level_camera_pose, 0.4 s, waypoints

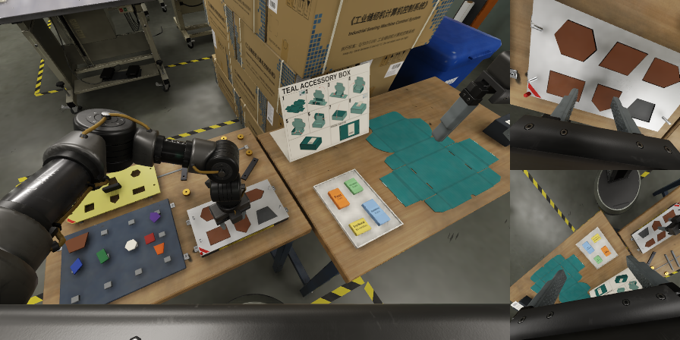R 362 260 261, 0 100 0, -100 0 0, 110. L -73 690 292, 0 100 0, 86 0 51, 60. Base. Head 0 54. Camera 744, 0 81 58, 100 0 0
R590565315500600500400500500110 L482673323500600500586500551060 B500500500 E500500

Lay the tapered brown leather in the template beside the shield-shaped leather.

L441669318500600500554500584060
